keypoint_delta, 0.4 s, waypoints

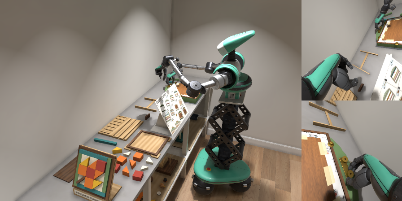R 208 1014 2519, 0 100 0, -96 0 -27, 22, tips 15 27 125, 24 65 125, 6 64 125, -10 40 66, -21 39 60. L 93 740 1969, 0 100 0, 52 0 -86, 20, tips 15 -22 124, 15 -71 125, 6 -43 74, -10 -41 66, -21 -39 60. Base. Camera 1089, 0 43 90, 100 0 0

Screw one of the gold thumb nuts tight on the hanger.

R501501500483499490516499509t501511497i499497499m500497498r500500497l500500497 L501501501498499503503499496t500500500i500500500m500501499r500500499l500500500 B500500500
